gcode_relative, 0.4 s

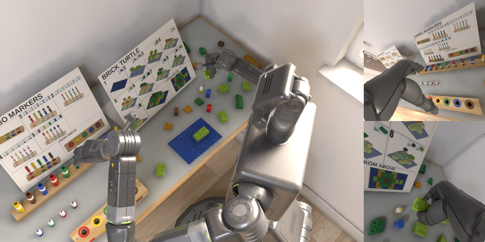R 280 -507 98, 0 0 -100, 58 -82 0, 15, tips 15 25 124, 15 65 125, 6 45 63, -11 42 56, -22 42 51. L 469 135 335, 0 0 -100, -100 0 0, 96, tips 15 12 123, 21 -106 124, 4 -106 125, -13 -107 122, -28 -104 102. Base. Camera 92 596 1455, 14 -51 -85, -95 -32 4

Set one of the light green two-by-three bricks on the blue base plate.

T1 G91 G1 X-0.9 Y108.0 Z4.7 A-0.3 B-0.1 C8.3 S0.0
T2 G91 G1 X-0.2 Y0.4 Z0.0
